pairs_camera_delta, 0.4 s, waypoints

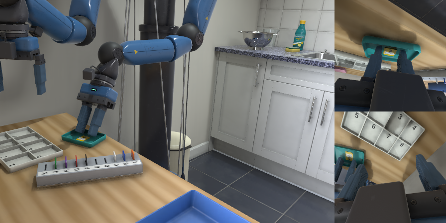R -363 -58 699, -5 94 33, -100 -5 -1, 94. L -218 50 769, -26 95 -19, 91 18 -38, 31. Camera 332, 5 -94 -32

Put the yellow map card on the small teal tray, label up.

R: position x=+0 y=+0 z=+0 | L: position x=+2 y=-25 z=-6 rotation rx=+0.6 ry=-0.5 rz=+0.2 grip=+40
